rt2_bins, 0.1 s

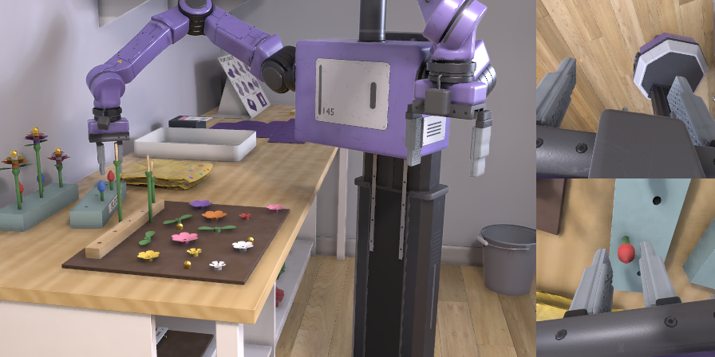R 448 -488 95, -1 -2 -100, 87 -50 0, 30. L 456 401 254, 0 0 -100, 0 -100 0, 94. Base. Camera 1353 845 484, -72 -64 -26, -67 74 0

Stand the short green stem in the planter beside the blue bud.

0 125 140 136 128 128 128 175 128 128 128 128 128 128 0 128 128 128
